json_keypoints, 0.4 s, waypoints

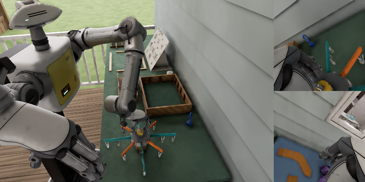R 443 -532 546, 0 0 -100, 100 0 0, 104, tips 9 -10 133, 25 112 135, 7 113 135, -11 113 131. L 494 -72 126, 0 -1 -100, -83 -56 1, 40, tips 14 -23 134, 25 -79 136, 7 -79 135, -11 -44 71. Base. Camera 615 -701 852, -16 79 -59, 98 17 -4
{"right": {"points": [443.5, -532.4, 666.5, 381.4, -532.2, 546.6, 505.1, -532.2, 546.3], "thumb": [8.8, -10.0, 133.1], "index": [24.9, 112.3, 134.9], "middle": [6.5, 112.7, 135.3], "ring": [-11.4, 113.1, 131.3]}, "left": {"points": [494.0, -71.5, 246.1, 468.8, -89.3, 126.3, 518.4, -55.4, 125.9], "thumb": [14.0, -22.6, 134.3], "index": [25.4, -78.8, 135.7], "middle": [7.1, -78.9, 135.5], "ring": [-10.9, -43.8, 71.1]}, "base": [0.0, 0.0, 0.000]}

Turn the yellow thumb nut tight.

{"right": {"points": [443.2, -531.3, 666.8, 381.3, -531.2, 546.8, 505.0, -531.2, 546.7]}, "left": {"points": [493.6, -72.3, 244.6, 491.3, -102.1, 124.6, 495.0, -42.0, 124.7], "thumb": [13.8, -22.9, 134.3], "middle": [7.1, -79.0, 135.4], "ring": [-10.9, -43.8, 70.6]}, "base": [0.0, 0.1, 0.000]}
